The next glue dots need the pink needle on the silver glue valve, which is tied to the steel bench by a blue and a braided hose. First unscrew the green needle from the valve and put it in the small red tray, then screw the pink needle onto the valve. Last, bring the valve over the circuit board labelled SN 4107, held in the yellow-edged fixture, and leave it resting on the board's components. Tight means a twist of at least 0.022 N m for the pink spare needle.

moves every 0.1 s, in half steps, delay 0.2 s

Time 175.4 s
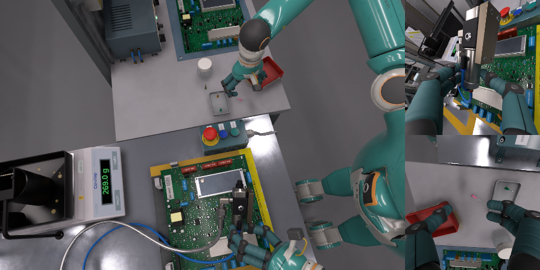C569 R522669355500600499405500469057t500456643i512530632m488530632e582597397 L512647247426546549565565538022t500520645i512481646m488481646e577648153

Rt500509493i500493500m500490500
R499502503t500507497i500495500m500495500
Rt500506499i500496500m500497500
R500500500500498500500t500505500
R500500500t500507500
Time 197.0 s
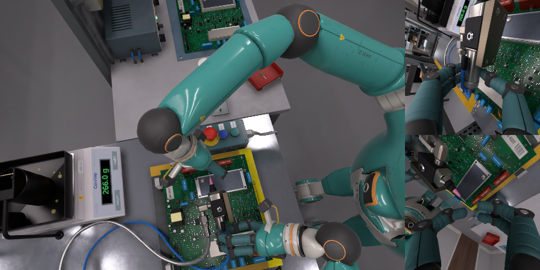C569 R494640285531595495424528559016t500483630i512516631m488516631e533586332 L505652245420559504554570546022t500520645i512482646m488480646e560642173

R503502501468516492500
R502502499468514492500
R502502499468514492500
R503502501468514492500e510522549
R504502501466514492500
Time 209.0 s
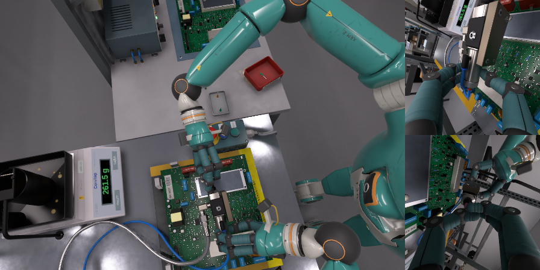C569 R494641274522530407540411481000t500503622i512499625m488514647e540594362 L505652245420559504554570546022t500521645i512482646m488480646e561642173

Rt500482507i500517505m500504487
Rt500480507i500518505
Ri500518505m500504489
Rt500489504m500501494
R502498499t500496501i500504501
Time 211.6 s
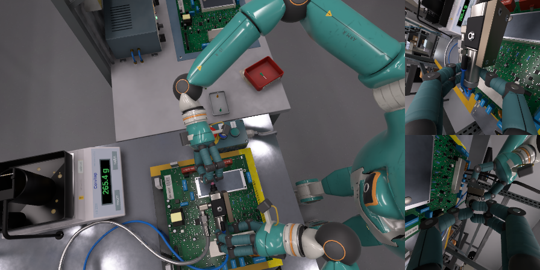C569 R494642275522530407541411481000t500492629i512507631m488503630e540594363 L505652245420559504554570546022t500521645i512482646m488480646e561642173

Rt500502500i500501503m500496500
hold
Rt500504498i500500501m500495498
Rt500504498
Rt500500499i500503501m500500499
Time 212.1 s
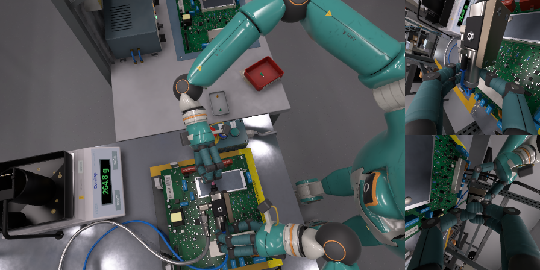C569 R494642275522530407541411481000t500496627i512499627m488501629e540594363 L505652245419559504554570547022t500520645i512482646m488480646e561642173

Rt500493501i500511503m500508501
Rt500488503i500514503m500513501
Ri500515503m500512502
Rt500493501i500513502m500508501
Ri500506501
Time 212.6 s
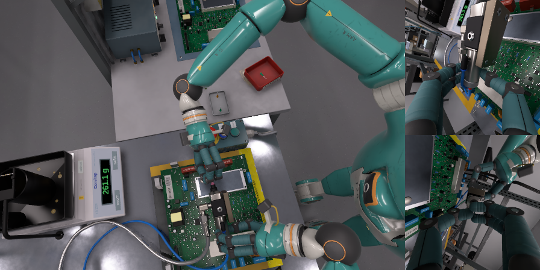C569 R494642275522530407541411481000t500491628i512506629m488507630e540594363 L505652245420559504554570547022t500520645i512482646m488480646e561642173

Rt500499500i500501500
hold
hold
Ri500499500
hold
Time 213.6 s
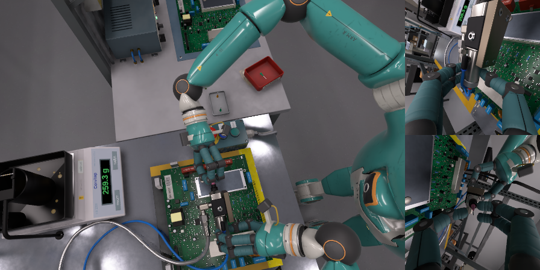C569 R494642275522530407541411481014t500484630i512515630m488515631e540594363 L505652245420559504554570546022t500521645i512482646m488480646e561642173

Rt500504500i500495500m500495500
Rt500503500i500495500m500495500
Rt500504500i500495500m500495500
Rt500502500i500499500m500496500
Rt500503497i500497498m500499498
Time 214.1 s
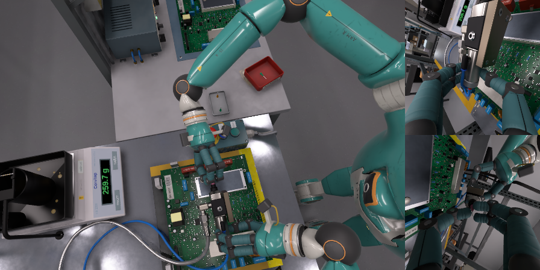C569 R495642274522530407541411481001t500490630i512508631m488508631e540594363 L505652245420559504554570546022t500521645i512482646m488480646e561642173

Rt500505495i500495496m500497497
Rt500504496i500495497m500499498
Rt500504498m500499500
hold
Rt500505497i500494497m500499500
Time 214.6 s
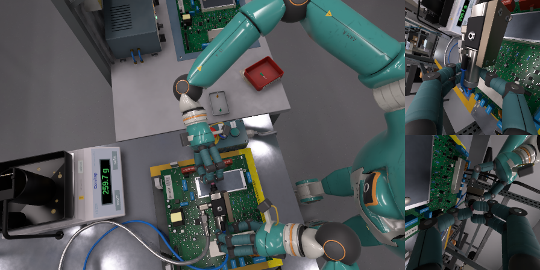C569 R495642274522530407541411481000t500491629i512509631m488504628e540594363 L505652245420559504554570546022t500521645i512482646m488480646e561642173

R500498500499502498500t500507496i500492496m500497499
R500498500501502496500t500507495i500491495m500497498
R500500500503502495500t500508495m500497498
R499500498503502495500i500490495
R502500499501502496500e499506503
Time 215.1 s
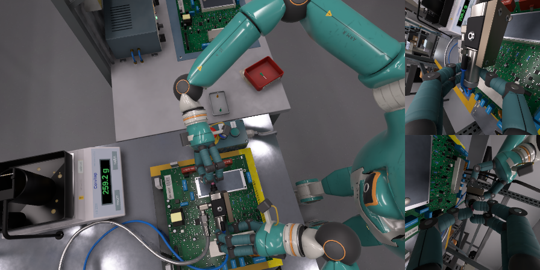C569 R494642274521530407539410480000t500491630i512509631m488502628e540594363 L505652245420559504554570546022t500521645i512482646m488480646e561642173

R502500499m500498499e499506503
Re501502502
hold
hold
Rm500491501
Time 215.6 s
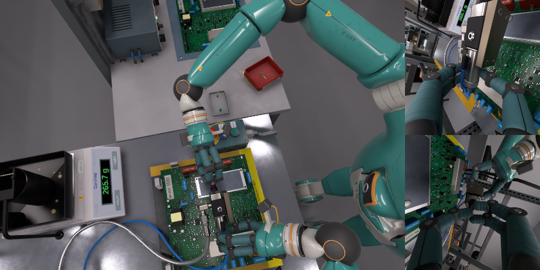C569 R494642274521530407536409479000t500492630i512509631m488501628e541595363 L505652245419559504554570546022t500521645i512482646m488480646e560642173

Rm500500505
Rm500502505
Rm500505506
Rm500505506
Rm500504506
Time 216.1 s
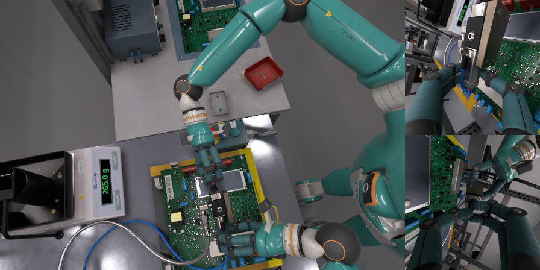C569 R494642274521530407536409479000t500492630i512509631m488500631e540595363 L505652245420559504554570546022t500521645i512482646m488480646e560643173

Rm500505505
hold
hold
R500500500502502493500
R500500500504504486500
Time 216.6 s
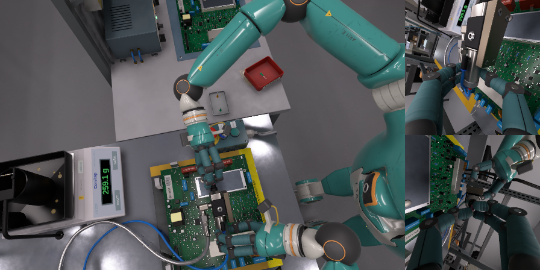C569 R494642274521530407536409479000t500492630i512509631m488507640e540595363 L505652245420559504554570546022t500521645i512482646m488480646e560643173

R500500500505506484500
R500502500505506484500
R501500497503504489500
R501500497500502494500e499506503
Re499508504
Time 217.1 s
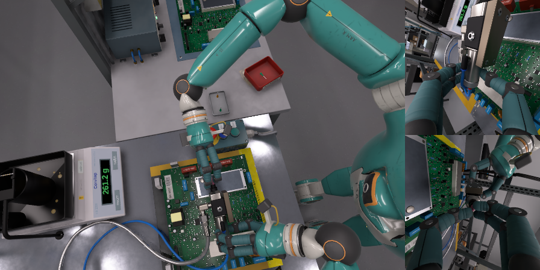C569 R494642275521530407524406475000t500492630i512509631m488508641e540594363 L505652245420559504554570546022t500521645i512482646m488480646e560643173

R500500500
hold
hold
hold
R500500500504502492500
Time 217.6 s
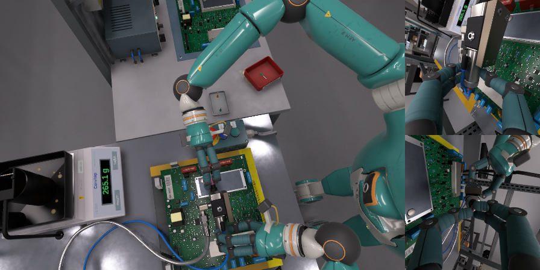C569 R494642274521529407521406475000t500492630i512509631m488508641e540595363 L505652245420559504554570546022t500521645i512482646m488480646e560642173

R500500500504504486500
R499500498504506486500
R500502500504506486500
Lm500526488
hold
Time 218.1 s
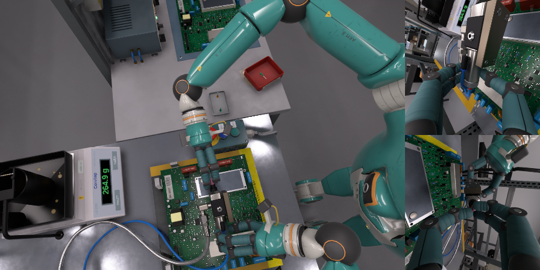C569 R494642274521530407513405473000t500492630i512509631m488508641e540595363 L505652245420559504554570546022t500520645i512482646m488480646e560643173

hold
Rt500504497i500495497m500502502
Rt500501500i500499500m500499500
Rt500498500i500502500m500501499
Rt500497500i500503500m500503499
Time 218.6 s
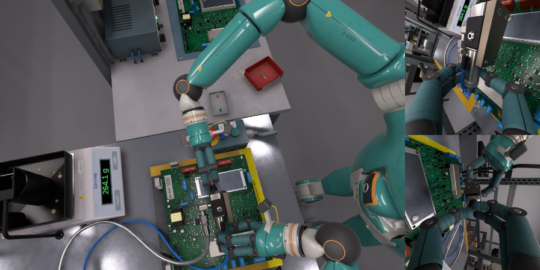C569 R494642275521530407509405472000t500492630i512509631m488509641e540594363 L505652245420559504554570546022t500520645i512482646m488480646e560643173

Rt500495500i500505500m500505499
R502500499t500492500i500508500m500511497
Rt500485501i500514499m500514493
Rt500488501i500510499m500512493
Rm500507494
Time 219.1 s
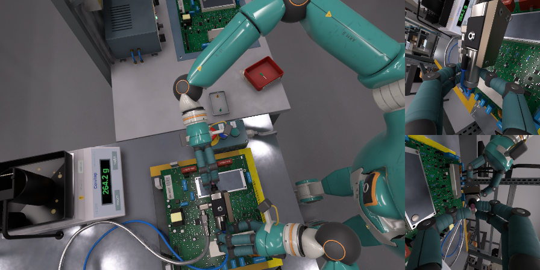C569 R494642274521530407510405472009t500487630i512513631m488513640e540594363 L505652245420559504554570546022t500521645i512482646m488480646e560643173

Rt500498500m500502497
Rt500500499m500500498
hold
hold
hold
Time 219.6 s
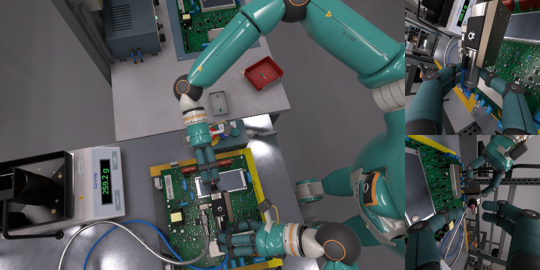C569 R494642274521530407510405472030t500476630i512523631m488523632e540594363 L505652245420559504554570546022t500521645i512482646m488480646e560642173

hold
hold
hold
hold
R497496509
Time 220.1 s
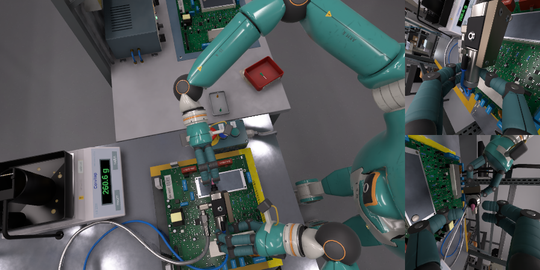C569 R494642274521530407510405472030t500476630i512523631m488523631e540594363 L505652245420559504554570546022t500521645i512482646m488480646e560642173

R493490530e508506516
R489482550e516508528
R490474565
R490466571
R492462570
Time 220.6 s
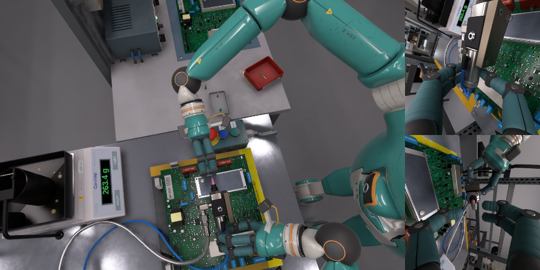C569 R493640281521530407510405472030t500476630i512523631m488523631e542595366 L505652245420559504554570546022t500521645i512482646m488480646e560643173

R494466565 L502500506497500499500
R497472554 L506506517493506498500
R497482537 L508512529490510495500
R499490515 L510516535485514494500
L511516539484516495500
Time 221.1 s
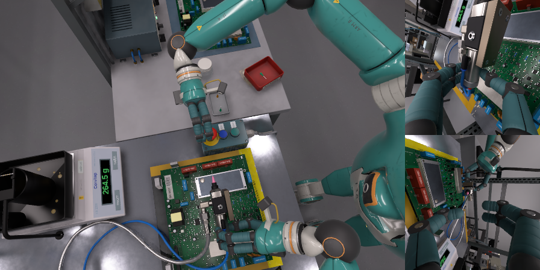C569 R491632298521530407510405471030t500476630i512523631m488523631e548595373 L505653246420560504555571544022t500521645i512482646m488480646e560642174

R500500500 L511516540485516492500
L511516540485514492500
L510516543483516493500
L511514540485516494500
L510508530490512495500
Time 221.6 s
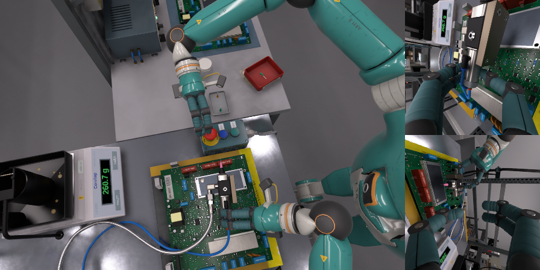C569 R491630301521530407510405472030t500476630i512523631m488523631e548595373 L507658257425566506565572523022t500520645i512482646m488480646e556641182

L508506518495506497500
L503502509497502499500
L501500504
L503498501500500500500
hold
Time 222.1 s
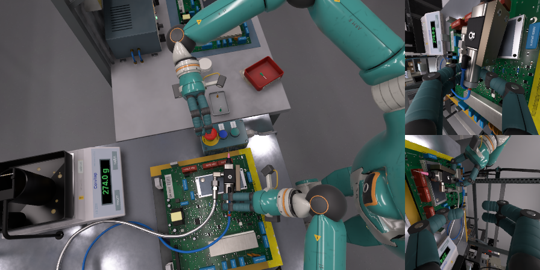C569 R491630301521530407510405472030t500476630i512523631m488523631e548595373 L509662264429570507570571508022t500521645i512482646m488480646e554639188

hold
L500496500
hold
hold
hold
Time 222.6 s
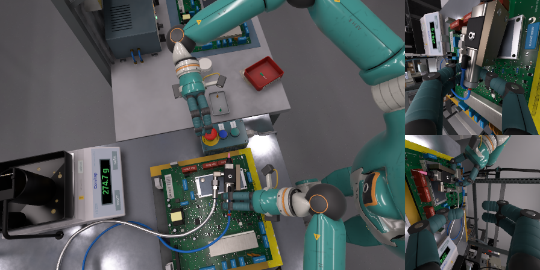C569 R491630301521530407510405472030t500476630i512523631m488523631e548595373 L509662264429570507570571507022t500521645i512482646m488480646e554639188

hold
hold
L503496501
hold
Li500518493m500525489
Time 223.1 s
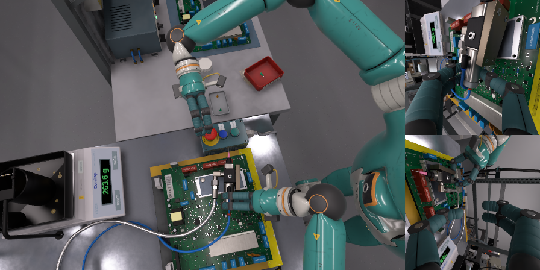C569 R491630301521530407510405472030t500476630i512523631m488523631e548595373 L509662265429570507570571508022t500521645i512482646m488480646e554639188

hold
L502498499
L502504499e501496496
L502508499
L500510500
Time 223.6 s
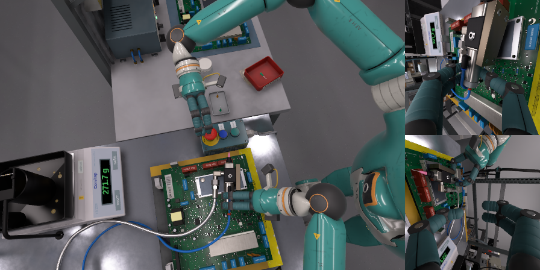C569 R491630301521530407510405472030t500476630i512523631m488523631e548595373 L509662265429570507570571508022t500521645i512482646m488480646e554639188

L502512499
L502510499
L502506499
L500504500
hold
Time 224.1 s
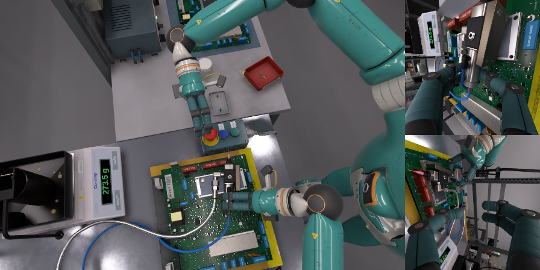C569 R491630301521530407510405472030t500476630i512523631m488523631e548594373 L509665265429570507570571508022t500521645i512482646m488480646e554640188

hold
L502498499
Lt500478490i500514495m500519492
Lt500492498i500505499m500507498
Lt500501500i500499500m500499500
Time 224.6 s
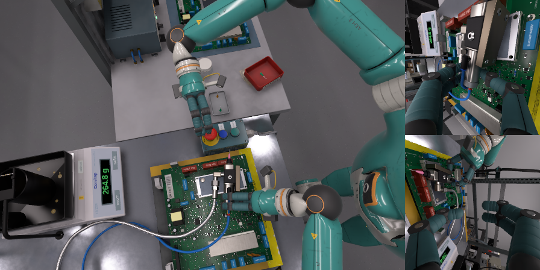C569 R491630301521530407510405472030t500476630i512523631m488523631e548594373 L509666265429570507570571508022t500520645i512482646m488480646e554641188

Lt500502500i500498500m500498500
Lt500502500i500496500m500497500
Lt500503500i500495500m500497500
Lt500507500i500491500m500494500
Lm500494500
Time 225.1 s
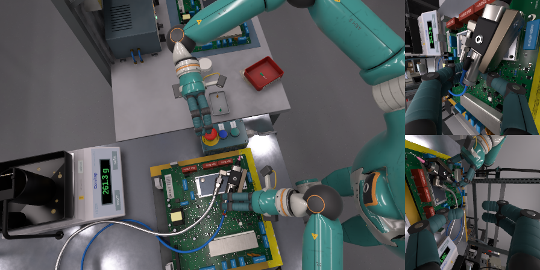C569 R491630301521530407510405472030t500476630i512523631m488523631e548594373 L509665265429570507570571508029t500524646i512480647m488476647e554641188

Lt500504500m500496500
Lm500499500
Lm500501500
hold
L502496499
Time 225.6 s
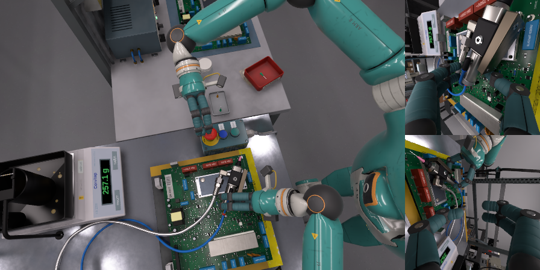C569 R491630301521530407510405472030t500476630i512523631m488523631e548594373 L509665265429570507570571508043t500530646i512471647m488470647e554641188

L518482498
L534462493501500502500
L533440485501500510500
L522424478503500520500
L512432479503500520500e500464481
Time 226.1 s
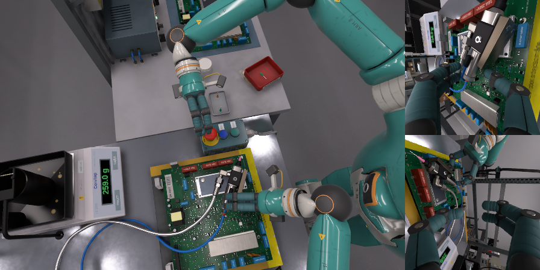C569 R491630301521530407510405472030t500476630i512523631m488523631e548594373 L513661264428569507570571509042t500530646i512471647m488470647e554639188

L507448483501500516500
L503470491499500511500
L501486496500500506500
L499494498
L499496498
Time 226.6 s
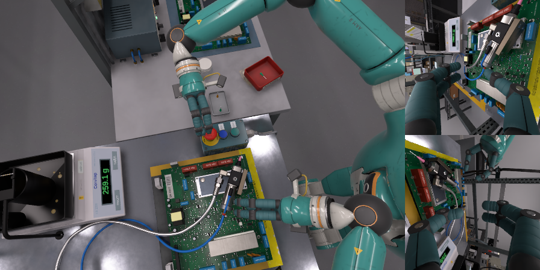C569 R491630301521530407510405472030t500476630i512523631m488523631e548594373 L517646259419557508558581510042t500530646i512471647m488470647e554632183

hold
hold
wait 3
L500504500
hold
hold
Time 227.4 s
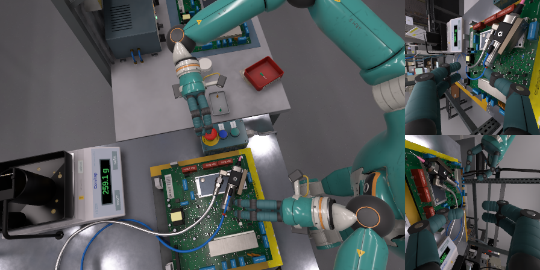C569 R491630301521530407510405472030t500476630i512523631m488523631e548594373 L516645259418557508557582510042t500530646i512471647m488470647e554632183

hold
hold
hold
hold
hold
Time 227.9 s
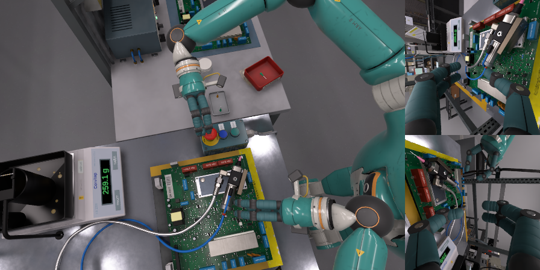C569 R491630301521530407510405472030t500476630i512523631m488523631e548594373 L517645259418557508557582510042t500530646i512471647m488470647e554632183

hold
hold
hold
hold
hold
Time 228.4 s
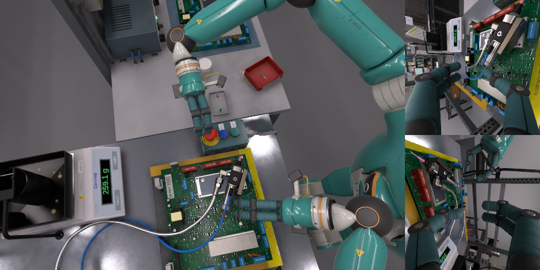C569 R491630301521530407510405472030t500476630i512523631m488523631e548594373 L517645259418557508557582510042t500530646i512471647m488470647e554632183

done
